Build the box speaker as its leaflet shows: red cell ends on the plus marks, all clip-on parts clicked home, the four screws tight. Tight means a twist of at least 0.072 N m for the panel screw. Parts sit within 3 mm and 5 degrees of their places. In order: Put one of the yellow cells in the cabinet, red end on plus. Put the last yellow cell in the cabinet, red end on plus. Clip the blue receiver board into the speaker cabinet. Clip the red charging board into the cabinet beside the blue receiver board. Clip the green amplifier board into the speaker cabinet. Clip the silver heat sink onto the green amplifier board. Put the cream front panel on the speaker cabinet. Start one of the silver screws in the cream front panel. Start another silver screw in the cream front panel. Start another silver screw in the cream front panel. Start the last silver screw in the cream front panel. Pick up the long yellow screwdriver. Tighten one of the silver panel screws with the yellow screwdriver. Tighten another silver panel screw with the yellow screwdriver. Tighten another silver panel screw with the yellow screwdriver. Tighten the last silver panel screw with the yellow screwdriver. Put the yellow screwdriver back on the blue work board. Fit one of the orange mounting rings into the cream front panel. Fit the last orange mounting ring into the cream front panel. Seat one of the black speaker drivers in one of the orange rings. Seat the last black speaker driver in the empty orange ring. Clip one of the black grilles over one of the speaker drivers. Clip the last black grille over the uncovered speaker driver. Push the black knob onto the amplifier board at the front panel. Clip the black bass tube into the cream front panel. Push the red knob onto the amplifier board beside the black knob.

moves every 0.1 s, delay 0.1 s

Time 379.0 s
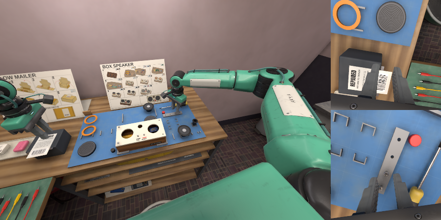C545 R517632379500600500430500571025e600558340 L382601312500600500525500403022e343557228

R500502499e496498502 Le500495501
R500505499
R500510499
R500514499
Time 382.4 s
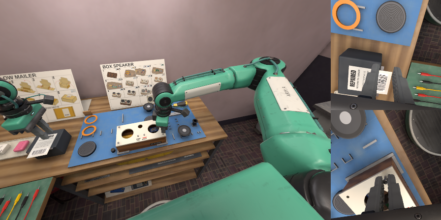C545 R499619328501600501496501400008e590551344 L382601312500600500525500403022e344557228

hold
hold
hold
R500500499
R500502500501500501500
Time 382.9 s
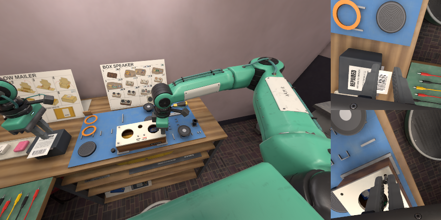C545 R499619328501600500499500400008e589551344 L382601312500600500525500403022e344557228

R499504500
R500504500
R500504500
R501504499
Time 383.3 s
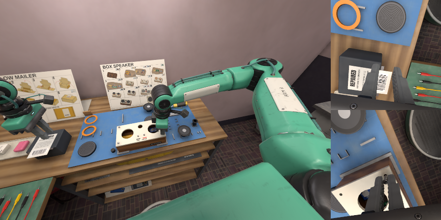C545 R498621328500600500499500400008e589552344 L382601312500600500525499403022e344557228

R501503499
R501504499
R501505499
R501505499
